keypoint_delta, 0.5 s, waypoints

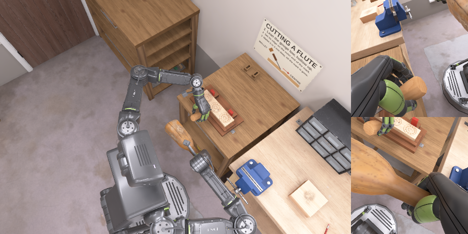R 70 1251 337, -39 92 -2, 74 32 59, 0, tips 13 51 118, 20 42 122, 5 35 117, -11 44 118, -27 47 108. L 89 1306 596, -28 94 -20, -67 -4 74, 32, tips 6 -19 124, 22 -66 125, 5 -67 125, -13 -66 122, -27 -62 109. Base. Camera 2278, -2 91 42, 100 2 0

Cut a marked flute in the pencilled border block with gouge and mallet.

R501499499498499504498499504t507530482i497477485m499500501r500500500l500501500 L502496499510501487490499509t509460487i498520492m500510496r501506498l500500500 B500500500
